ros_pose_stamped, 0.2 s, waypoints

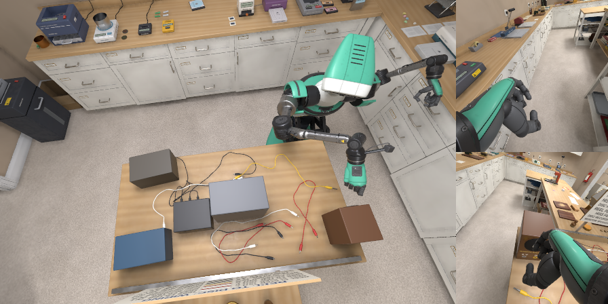R 674 -90 228, 12 34 -93, 95 -30 1, 17, tips 17 25 107, 17 69 108, 6 43 74, -10 40 66, -21 39 60. L 257 456 148, 26 -39 -88, -82 -57 1, 14, tips 17 -27 106, 17 -68 108, 6 -43 74, -10 -40 66, -21 -39 59. Base. Camera 861 -628 1110, -43 0 -90, 11 99 -5
right_pose: {position: {x: 0.6738, y: -0.0902, z: 0.2275}, orientation: {x: -0.793, y: -0.581, z: -0.152, w: 0.105}}
right_gripper: {position: 0.0169}
right_thumb: {thumb_x: 0.0168, thumb_y: 0.0245, thumb_z: 0.1065}
right_index: {index_x: 0.0169, index_y: 0.0693, index_z: 0.1080}
right_middle: {middle_x: 0.0060, middle_y: 0.0434, middle_z: 0.0741}
right_ring: {ring_x: -0.0099, ring_y: 0.0403, ring_z: 0.0661}
right_little: {little_x: -0.0215, little_y: 0.0389, little_z: 0.0596}
left_pose: {position: {x: 0.2568, y: 0.4562, z: 0.1479}, orientation: {x: 0.859, y: -0.451, z: 0.211, w: 0.114}}
left_gripper: {position: 0.0138}
left_thumb: {thumb_x: 0.0167, thumb_y: -0.0267, thumb_z: 0.1062}
left_index: {index_x: 0.0171, index_y: -0.0678, index_z: 0.1078}
left_middle: {middle_x: 0.0065, middle_y: -0.0432, middle_z: 0.0739}
left_ring: {ring_x: -0.0098, ring_y: -0.0405, ring_z: 0.0657}
left_little: {little_x: -0.0214, little_y: -0.0393, little_z: 0.0593}
base: {forward: 0.0000, left: 0.0000, turn_left: 0.000}

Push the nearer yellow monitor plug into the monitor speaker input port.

right_pose: {position: {x: 0.6554, y: -0.1020, z: 0.1784}, orientation: {x: -0.795, y: -0.568, z: -0.175, w: 0.124}}
right_gripper: {position: 0.0168}
right_thumb: {thumb_x: 0.0168, thumb_y: 0.0247, thumb_z: 0.1065}
right_index: {index_x: 0.0168, index_y: 0.0699, index_z: 0.1072}
right_middle: {middle_x: 0.0057, middle_y: 0.0435, middle_z: 0.0743}
right_ring: {ring_x: -0.0100, ring_y: 0.0408, ring_z: 0.0661}
right_little: {little_x: -0.0210, little_y: 0.0388, little_z: 0.0589}
left_pose: {position: {x: 0.2569, y: 0.4561, z: 0.1479}, orientation: {x: 0.860, y: -0.451, z: 0.211, w: 0.114}}
left_thumb: {thumb_x: 0.0168, thumb_y: -0.0258, thumb_z: 0.1065}
left_index: {index_x: 0.0173, index_y: -0.0678, index_z: 0.1081}
left_middle: {middle_x: 0.0065, middle_y: -0.0432, middle_z: 0.0740}
left_little: {little_x: -0.0214, little_y: -0.0389, little_z: 0.0594}
